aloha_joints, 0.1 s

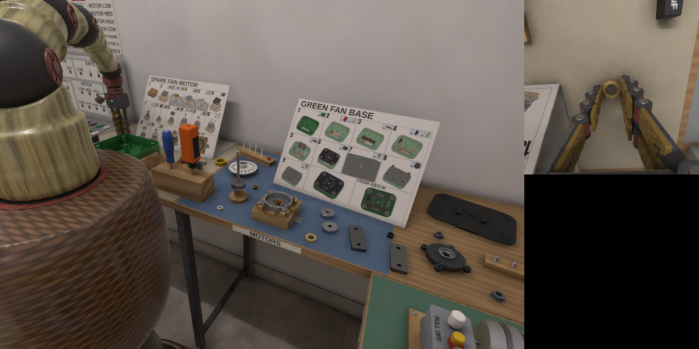R joints -38 72 12 34 0 61 44, 687 506 24, 0 0 -100, 11 99 0, 25. Torso joints 287. Base. Camera -242 -489 484, 83 28 -48, 33 -94 3
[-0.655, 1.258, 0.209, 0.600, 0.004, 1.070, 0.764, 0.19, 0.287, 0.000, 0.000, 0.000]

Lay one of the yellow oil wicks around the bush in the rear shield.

[-0.656, 1.263, 0.206, 0.596, 0.004, 1.074, 0.765, 0.11, 0.287, 0.000, 0.000, 0.000]
